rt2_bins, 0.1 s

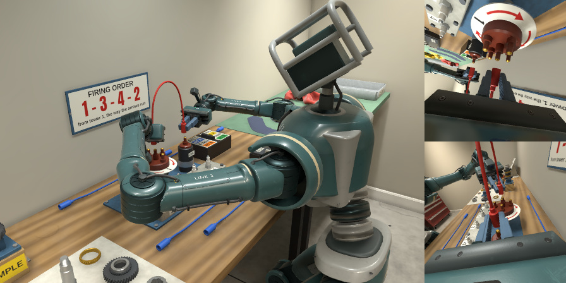R 536 -25 1019, -17 97 -16, 98 18 1, 18. L 532 143 1028, 41 -72 -55, 87 50 -1, 18. Base. Camera -242 905 1466, 53 -75 -39, -82 -57 -1

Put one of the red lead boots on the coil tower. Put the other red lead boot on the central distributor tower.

0 128 128 123 128 128 128 255 128 128 123 128 128 128 255 128 128 128
